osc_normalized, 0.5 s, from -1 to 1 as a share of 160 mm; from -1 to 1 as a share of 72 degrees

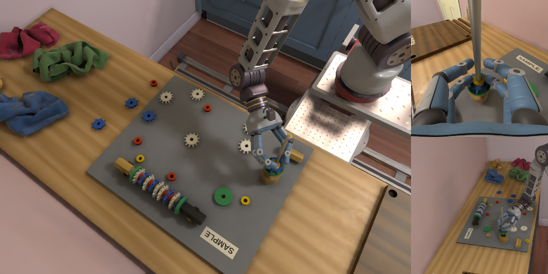R 725 -93 131, 54 73 -42, 81 -59 1, 15, tips 18 -17 147, 18 15 146, -18 18 147, -18 -21 147. Base. Camera 1074 -55 853, -37 -30 -88, -57 82 -4

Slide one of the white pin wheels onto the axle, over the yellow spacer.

[0.000, -0.002, -0.003, 0.000, 0.000, 0.000, 0.48, 0.000, -0.013, 0.001, 0.000, 0.014, 0.000, 0.000, 0.013, 0.000, 0.000, -0.009, 0.000, 0.000, 0.000, 0.000]
